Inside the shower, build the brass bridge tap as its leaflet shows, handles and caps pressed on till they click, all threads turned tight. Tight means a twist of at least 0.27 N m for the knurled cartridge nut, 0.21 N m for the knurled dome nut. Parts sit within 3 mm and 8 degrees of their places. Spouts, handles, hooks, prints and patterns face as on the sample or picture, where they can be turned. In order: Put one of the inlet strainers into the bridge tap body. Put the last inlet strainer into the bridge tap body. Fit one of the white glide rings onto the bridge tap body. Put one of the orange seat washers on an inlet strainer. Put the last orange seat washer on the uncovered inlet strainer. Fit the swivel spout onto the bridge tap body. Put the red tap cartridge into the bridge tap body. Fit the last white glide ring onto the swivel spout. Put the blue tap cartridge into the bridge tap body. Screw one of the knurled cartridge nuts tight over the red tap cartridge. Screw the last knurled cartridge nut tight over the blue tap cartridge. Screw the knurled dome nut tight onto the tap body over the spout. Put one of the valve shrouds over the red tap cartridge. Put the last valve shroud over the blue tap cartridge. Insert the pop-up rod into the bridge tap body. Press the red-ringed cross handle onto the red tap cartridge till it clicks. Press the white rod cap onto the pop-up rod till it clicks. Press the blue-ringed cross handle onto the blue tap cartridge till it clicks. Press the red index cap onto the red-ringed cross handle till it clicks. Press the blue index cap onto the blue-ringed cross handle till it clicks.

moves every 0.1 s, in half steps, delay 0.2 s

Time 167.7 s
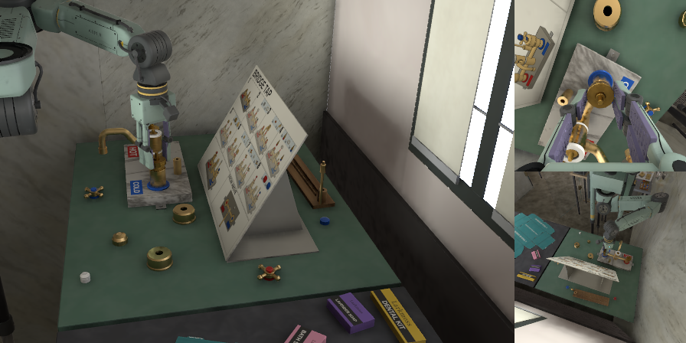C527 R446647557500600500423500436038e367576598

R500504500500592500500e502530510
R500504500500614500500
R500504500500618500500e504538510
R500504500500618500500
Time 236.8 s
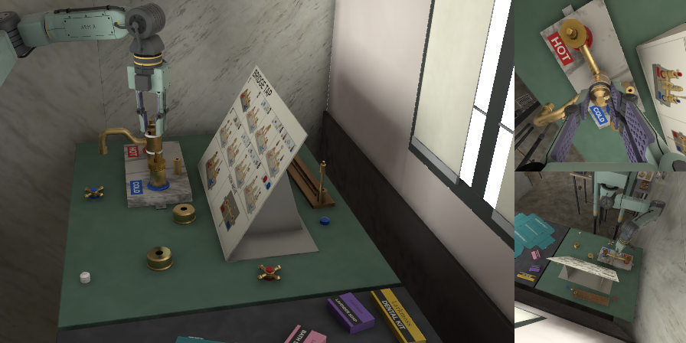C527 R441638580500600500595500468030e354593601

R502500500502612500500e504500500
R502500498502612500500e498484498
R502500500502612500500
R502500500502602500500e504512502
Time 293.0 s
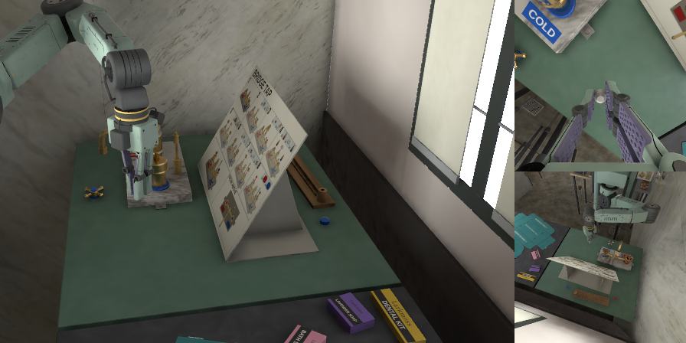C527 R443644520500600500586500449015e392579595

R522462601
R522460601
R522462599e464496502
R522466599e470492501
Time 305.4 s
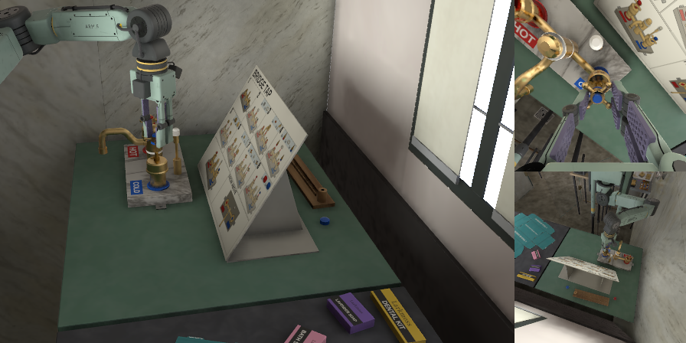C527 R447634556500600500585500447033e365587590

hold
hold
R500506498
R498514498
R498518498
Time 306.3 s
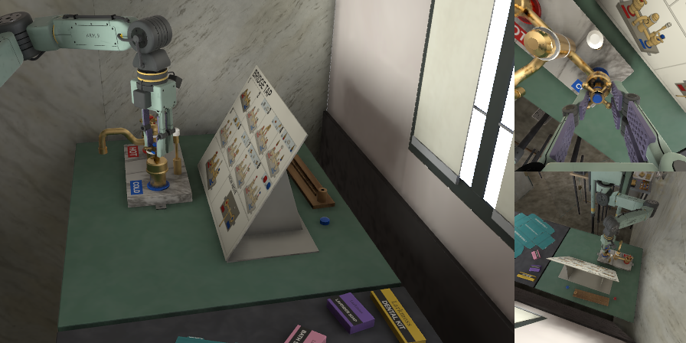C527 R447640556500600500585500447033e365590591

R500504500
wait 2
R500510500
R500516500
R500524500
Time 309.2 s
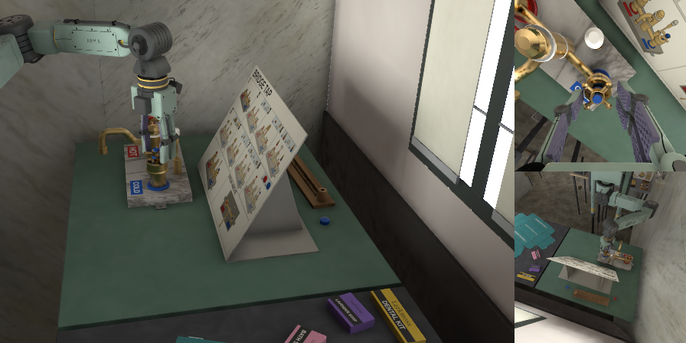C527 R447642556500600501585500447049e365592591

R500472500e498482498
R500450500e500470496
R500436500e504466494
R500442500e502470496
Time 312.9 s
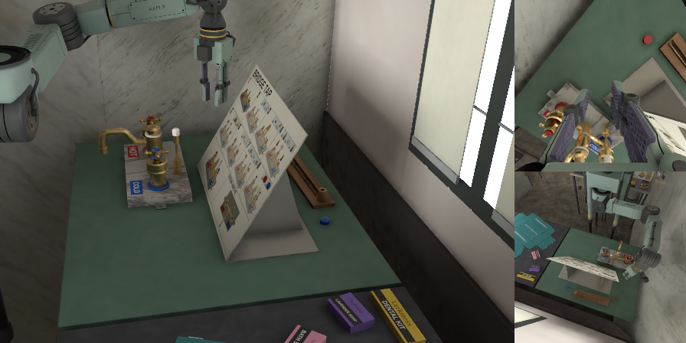C527 R476632614499600499585500448032e388586596

R597562522e599530484
R600562500e597530478
R595562482e589530476
R589560470
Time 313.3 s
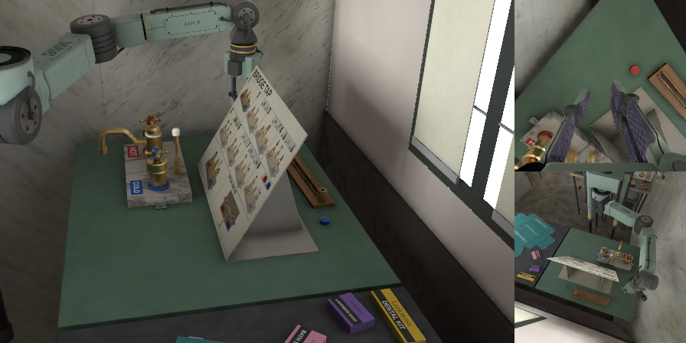C527 R495644622499600499586500449032e408591594

R565554471502498498500
R543546476
R519536489
R508528494
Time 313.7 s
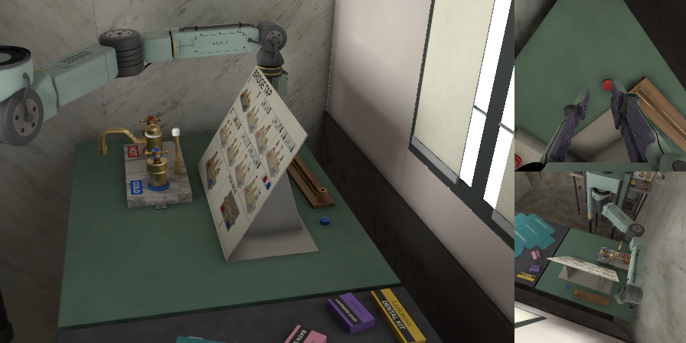C527 R510656617499600500586501449032e424598589

R502516498
hold
hold
hold
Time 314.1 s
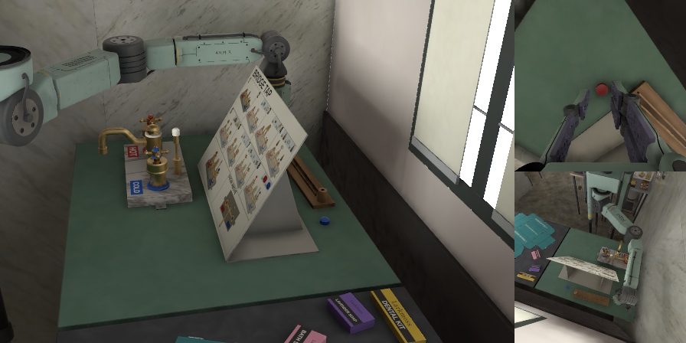C527 R512661616500600500586500449032e426601588

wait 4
R500506498
R502512498
R502524498
R502530496
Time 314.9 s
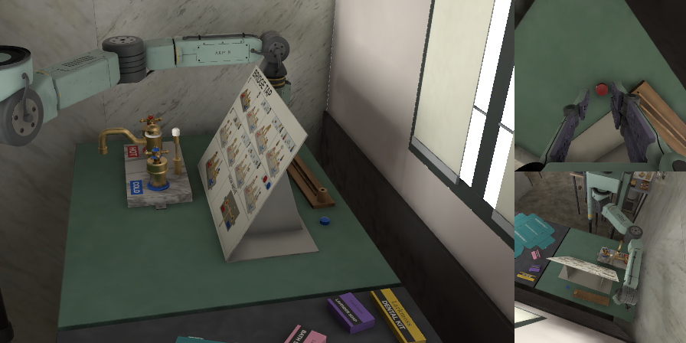C527 R512661616500600500586500449032e426601588

R502528496
R500518498
R500508500
hold
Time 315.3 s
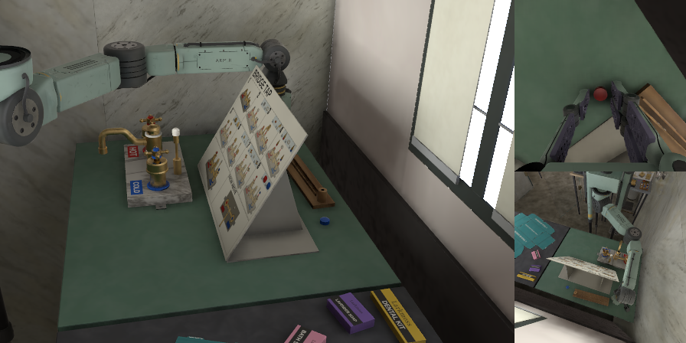C527 R512667615500600500586500449032e426604588

hold
R500500500500500500477
hold
hold
hold
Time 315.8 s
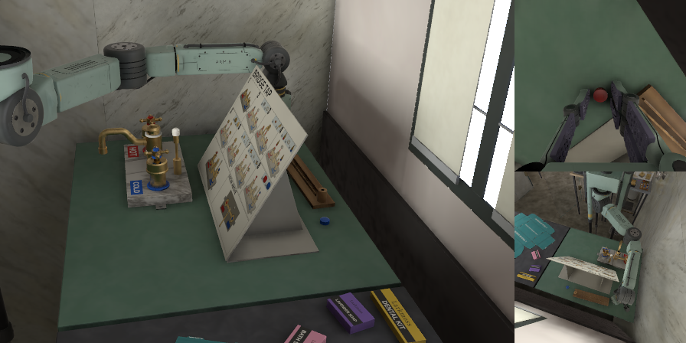C527 R512667615500600500586500449032e426605588

hold
hold
hold
hold
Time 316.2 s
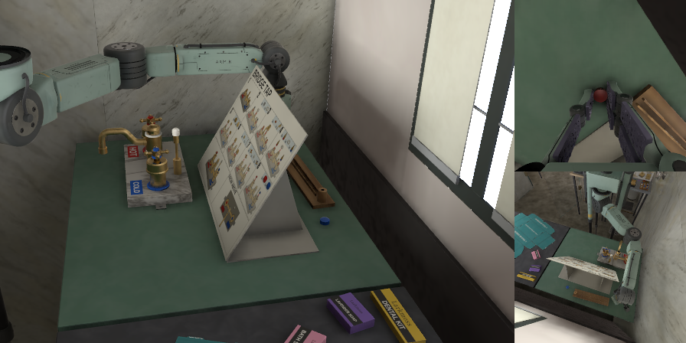C527 R512667615500600500586500449019e426605588

hold
hold
R500488500
R500474500
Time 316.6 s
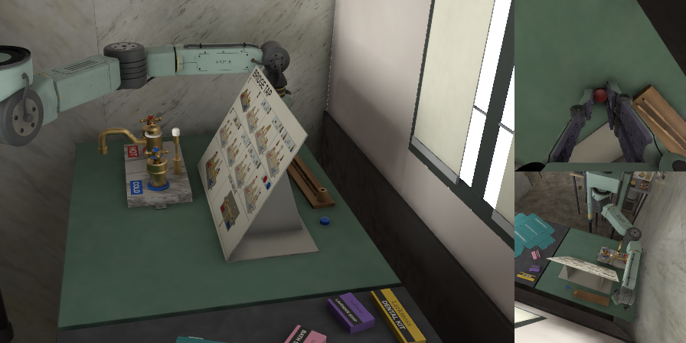C527 R512667615500600500586500449019e426605588

R500464500
R498462502
R490466504
R478470509
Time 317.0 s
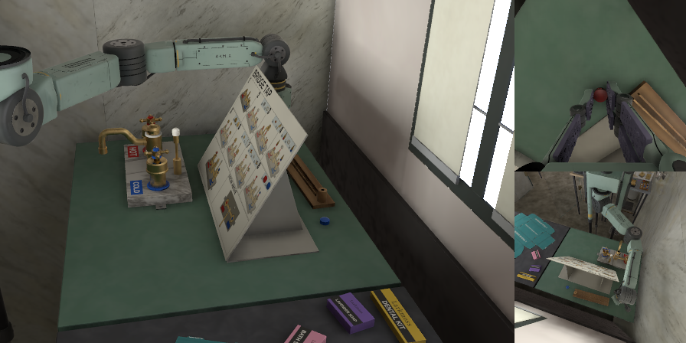C527 R512662615500600500586500449019e426603588

R451474518
R425472525
R403474526500498500500e403484532
R395472519e397482528
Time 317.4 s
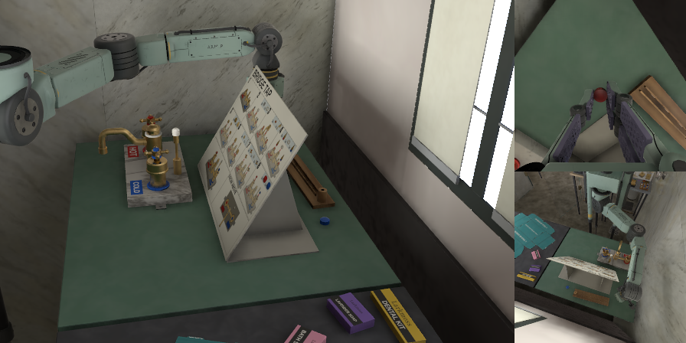C527 R505656618500600501586500449019e421600590

R389470509e391484521
R392466495498498502500e393486513
R393462483e392482505
R397460473e400484500
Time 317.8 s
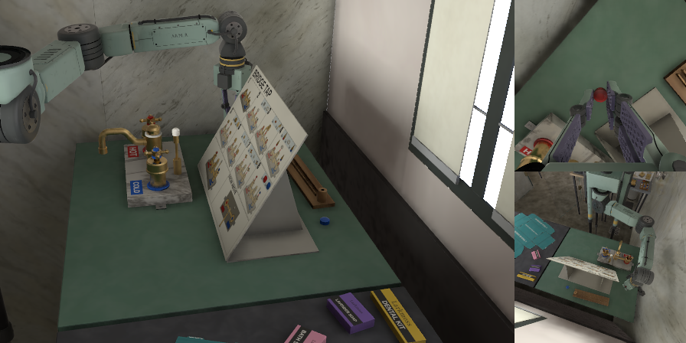C527 R483649621501600501587500450019e399597596

R401458466e400484494
R404456462498498502500e404482488
R404456458e407482482
R404458458e407480476
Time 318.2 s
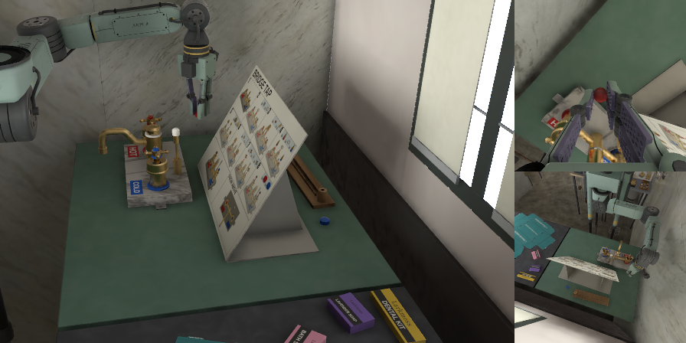C527 R462641615500600501587500451019e377594597

R408464460498498502500e409456466
R418472462e417458464
R439488471e439478471
R459502482
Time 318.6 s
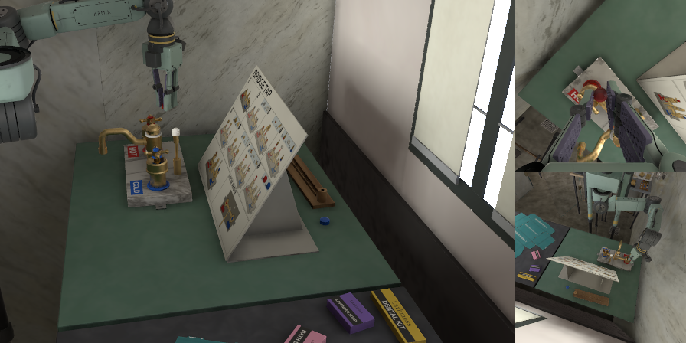C527 R443633607500600501588501452019e357588591

R482514491
R494518498
R500514500
hold
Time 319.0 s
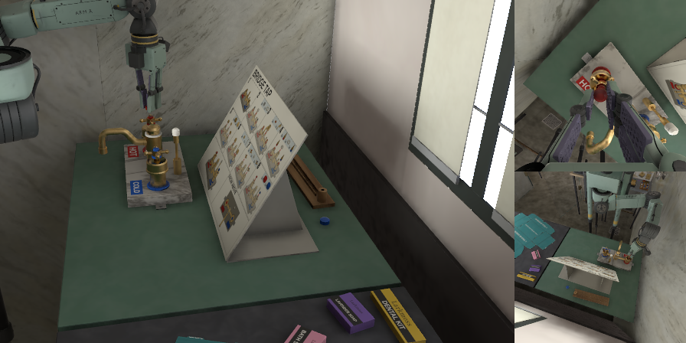C527 R435633604500600500588501452019e347586587

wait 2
R502504500
R502508498
R502512498
R500514498
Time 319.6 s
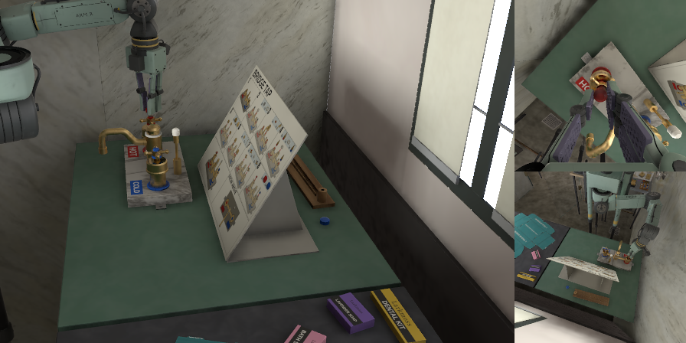C527 R435635604500600500588501452019e347587587

R500514500
R500512500
R500508500
hold
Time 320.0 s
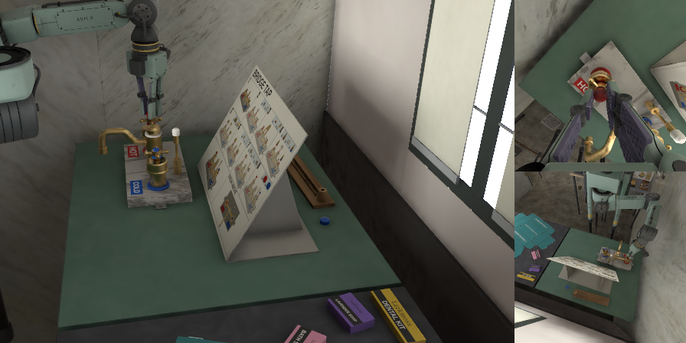C527 R435638603500600500588501452019e347589588

hold
R500510500
R500518500
R500524500
R500530500
R500532500
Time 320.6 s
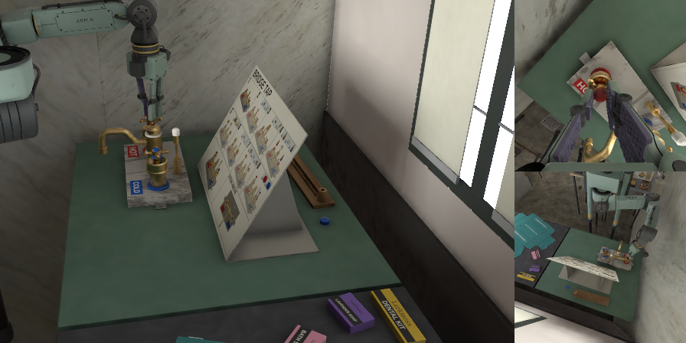C527 R435638603500600501588500452019e347589588

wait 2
R500536500
R500540500e496510500
R500542500
R500544502
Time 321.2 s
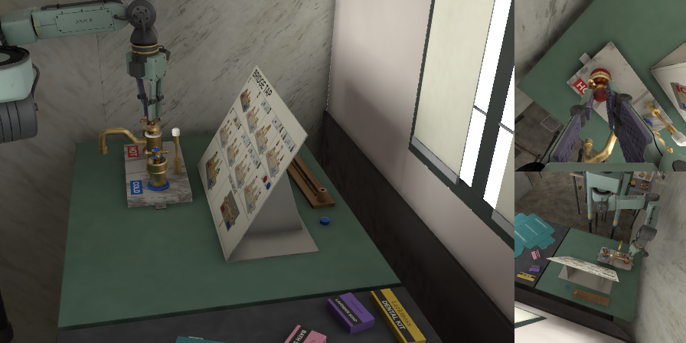C527 R435638603500600501588500452019e347590588

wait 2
R500534502
R500524502
R500512500
R500502500498500500511
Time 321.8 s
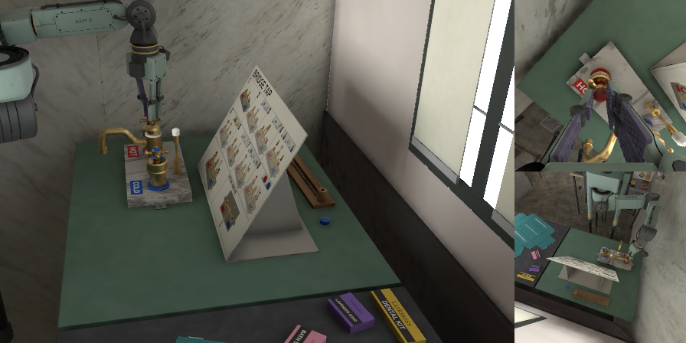C527 R435638603500600501588500452019e347589588

R500500500
R500500500500500500500
hold
hold
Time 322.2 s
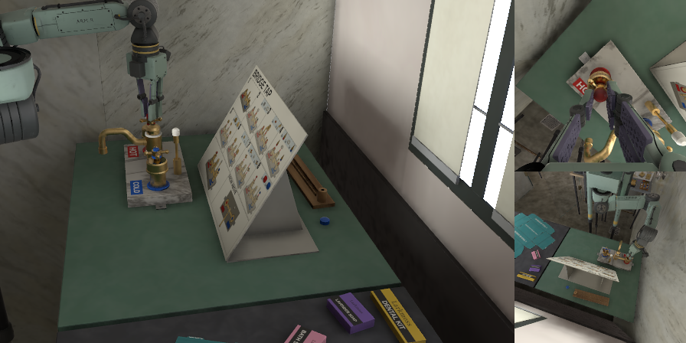C527 R435638603500600500588500452021e347590588

hold
R500490500
R502478500500500500503
R508470496
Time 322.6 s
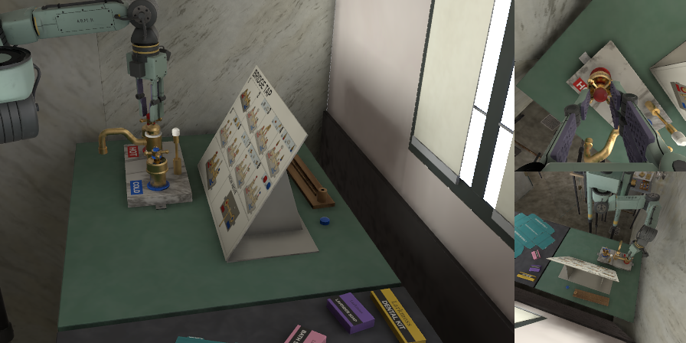C527 R435638603500600500588500452030e347589588

R516468493e516476503
R539460484e536468510
R561452473e555462514
R578446463
